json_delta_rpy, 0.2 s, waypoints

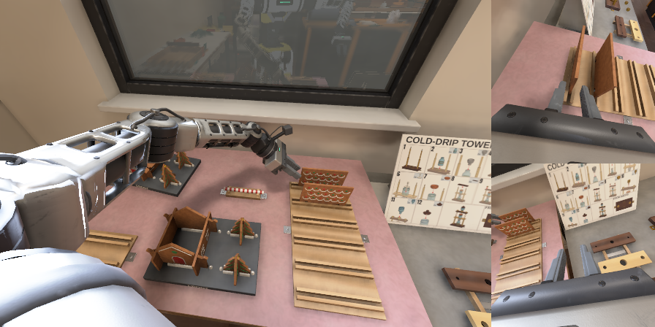R 435 -306 183, 78 26 -57, 32 -95 0, 28. L 615 144 86, 31 -70 -64, -92 -40 -1, 28. Base. Camera 112 42 565, 63 38 -68, 51 -86 0

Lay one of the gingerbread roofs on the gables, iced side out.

{"right": {"position": {"x": -0.1, "y": 0.1, "z": 0.2}}, "left": {"position": {"x": 5.2, "y": -10.5, "z": -10.7}, "rotation": {"roll": -0.2, "pitch": 0.3, "yaw": 0.1}}, "base": {"forward": -0.1, "left": 0.0, "turn_left": 0.0}}
